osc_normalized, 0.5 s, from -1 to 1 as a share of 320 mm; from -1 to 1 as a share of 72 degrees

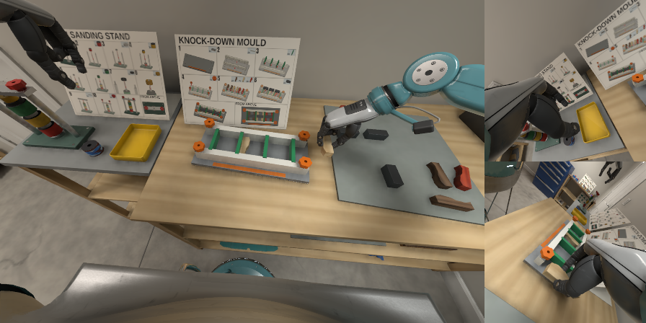R 490 -218 934, 0 -1 -100, 11 99 -1, 11, tips 15 27 124, 15 62 125, 6 45 62. L 466 362 1125, 1 0 -100, -97 -25 -1, 26, tips 15 -18 124, 15 -76 125, 6 -43 74. Base. Camera 164 5 1290, 57 4 -82, 7 -100 0

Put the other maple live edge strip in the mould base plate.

[0.037, 0.414, 0.000, 0.000, 0.000, 0.000, 1.00, 0.000, 0.000, 0.000, 0.000, 0.000, 0.000, 0.000, 0.000, 0.000, 0.000, 0.000, 0.000, 0.000, 0.000, 0.000, 0.46, 0.000, 0.000, 0.000, 0.000, 0.000, 0.000, 0.000, 0.000, 0.000, 0.000, 0.000, 0.000]
